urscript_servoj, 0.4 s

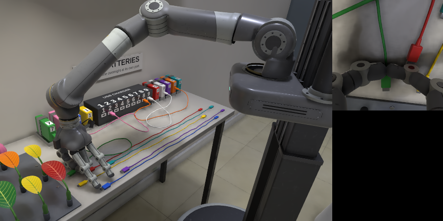R joints 11 84 54 78 128 -67 93, 626 236 5, -6 2 -100, -95 29 7, 0, tips 0 -14 158, 30 124 157, 0 7 161, -30 121 160. Torso joints 867. Base. Camera 223 848 608, 16 -88 -46, -97 -22 8
servoj([0.1898, 1.4648, 0.9389, 1.3645, 2.2422, -1.1704, 1.6280])
rq_move(255)
set_thumb([0.000, -0.014, 0.158])
set_index([0.030, 0.124, 0.157])
set_middle([0.000, 0.007, 0.161])
set_ring([-0.030, 0.121, 0.160])
set_torso([0.867])
set_base([0.000, 0.000, 0.0000])

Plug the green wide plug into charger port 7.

servoj([0.2059, 1.3938, 0.9579, 1.4101, 2.2966, -1.2033, 1.6403])
set_thumb([0.000, -0.009, 0.155])
set_index([0.030, 0.117, 0.163])
set_middle([0.000, -0.002, 0.156])
set_ring([-0.030, 0.120, 0.160])
set_base([0.000, 0.000, -0.0004])
